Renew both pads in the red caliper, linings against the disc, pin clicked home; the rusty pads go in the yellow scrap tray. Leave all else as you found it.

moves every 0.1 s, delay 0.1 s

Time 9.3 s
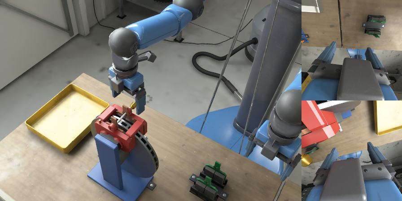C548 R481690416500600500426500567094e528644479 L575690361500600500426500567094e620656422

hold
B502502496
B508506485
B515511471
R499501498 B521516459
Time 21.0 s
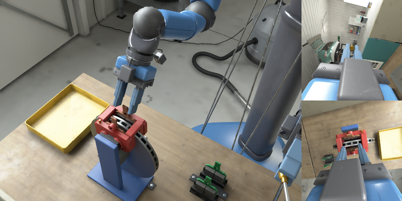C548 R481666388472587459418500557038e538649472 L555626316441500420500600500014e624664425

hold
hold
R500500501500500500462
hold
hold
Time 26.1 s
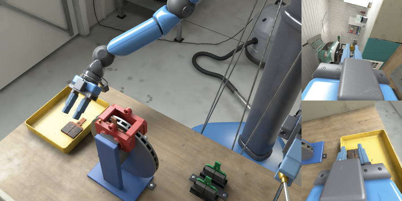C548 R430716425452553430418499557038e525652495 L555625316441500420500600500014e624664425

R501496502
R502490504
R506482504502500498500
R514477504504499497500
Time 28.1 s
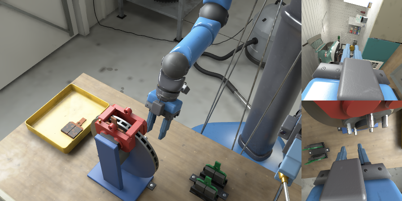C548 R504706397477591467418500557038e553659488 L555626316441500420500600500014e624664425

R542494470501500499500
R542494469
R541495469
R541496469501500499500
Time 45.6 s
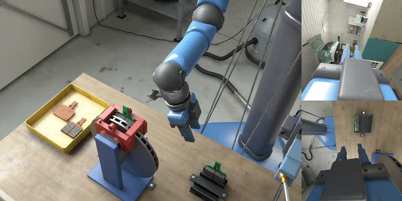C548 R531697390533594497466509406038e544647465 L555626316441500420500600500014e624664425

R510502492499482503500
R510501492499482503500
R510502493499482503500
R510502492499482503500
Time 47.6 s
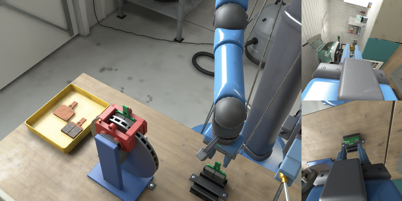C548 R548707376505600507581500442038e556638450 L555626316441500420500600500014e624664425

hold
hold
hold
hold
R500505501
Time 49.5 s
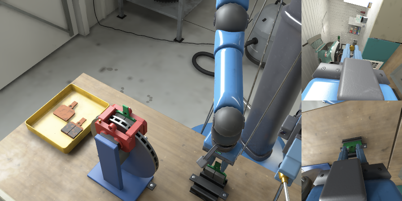C548 R549717378505600507582500443018e557638450 L555626316441500420500600500014e624664425

hold
hold
R500498500
R500492500
R499483499500501500500
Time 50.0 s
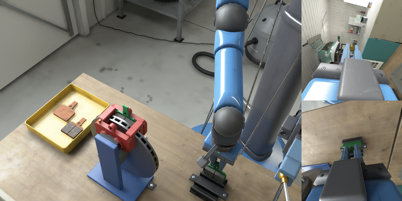C548 R549717378505600507582500443018e557638450 L555626316441500420500600500014e624664425

R497473499500504500500
R494466499500508500500
R490467498500513500500
R488472496500517500500
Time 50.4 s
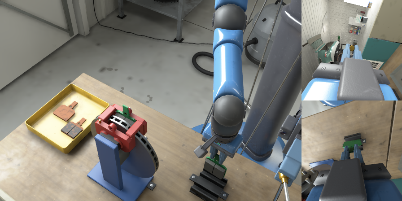C548 R547705377505600507577500436018e556639452 L555626316440500420500600500014e624664425

R487477495500518500500
R486480496500518500500
R486482496500518500500
R486482496500518500500
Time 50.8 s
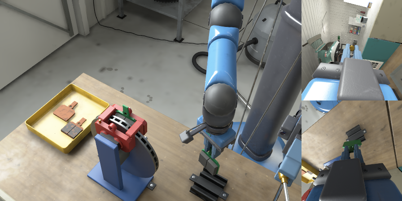C548 R541695375507600505556500417018e553638451 L555626316441500420500600500014e624664425

R486482496500519500500
R487482497500519500500
R486483497500518500500
R486483496500518500500
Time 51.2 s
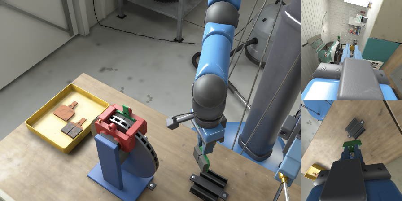C548 R535688373508600503530500405018e550636449 L555626316441500420500600500014e624664425

R486482496500518501500
R486483497500518501500
R486483497500518500500
R486483497500518500500
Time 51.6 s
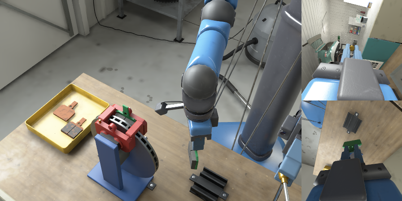C548 R528680372509600500499500400018e545633447 L555626316441500420500600500014e624664425

R486483497500519500500
R486483497500519500500
R486483497500518500500
R486484498500518500500
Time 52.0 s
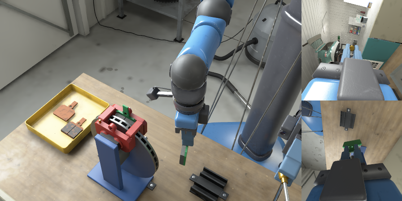C548 R521672370508600498470500404018e542629446 L555626316441500420500600500014e624664425

R486484498500518500500
R486483498500518500500
R485484498500518500500
R485484498500518501500
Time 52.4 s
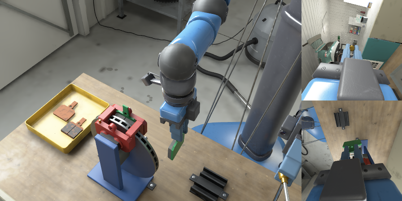C548 R516666369508600496448501415018e539627445 L555626316441500420500600500014e624664425

R486484498500518501500
R485484499500518500500
R485484499500519500500
R485485499500519500500
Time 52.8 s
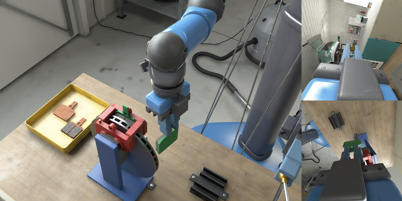C548 R508659368506600494423500436018e535622443 L555626316441500420500600500014e624664425

R485485499500518500500
R485486500500518500500
R485486501500518501500
R485486501500518501500
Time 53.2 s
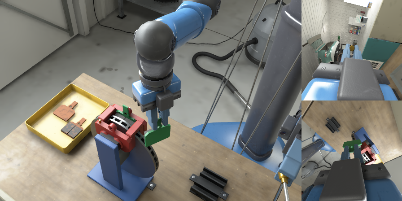C548 R502654368504600493410500457018e532619442 L555626316441500420500600500014e624664425

R485487501499518500500
R484487502499518500500
R484488503500518500500
R484490504500519500500
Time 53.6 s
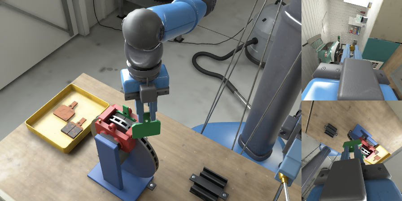C548 R495648369501600491401500483018e529616441 L555626316441500420500600500014e624664425

R484491506500519500500
R483493508500518500500
R483495510500518500500
R482498512500518500500
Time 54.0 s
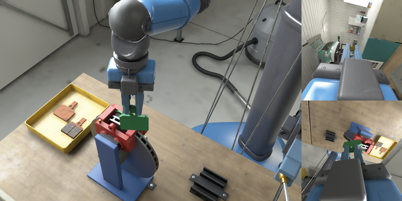C548 R488645371499600492401500512018e526613442 L555626316441500420500600500014e624664425

R482500513500518500500
R482501514500518500500
R483502513500518501500
R485503511500518501500
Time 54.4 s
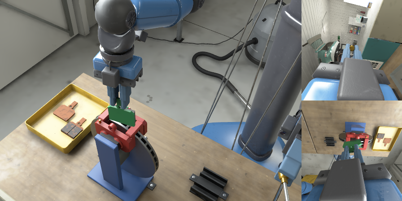C548 R479646377497600492408500539018e522615445 L555626316440500420500600500014e624664425

R489505508500514500500
R494506505500510500500
R499504503
R500501501
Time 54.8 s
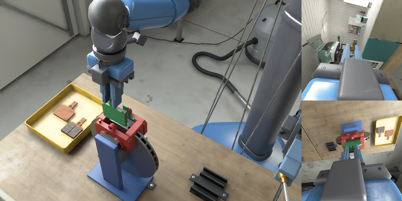C548 R475649380495600493418499557018e520617447 L555626316441500420500600500014e624664425

R501499500500500500500
hold
hold
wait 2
R500504500500500499500
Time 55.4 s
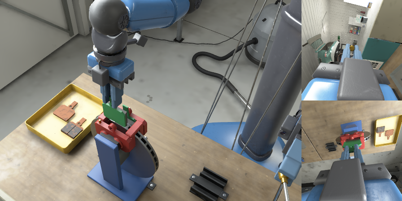C548 R475649380495600493418499557018e521616447 L555626316441500420500600500014e624664425

R499510500
R499511500
R499510499
R500510499
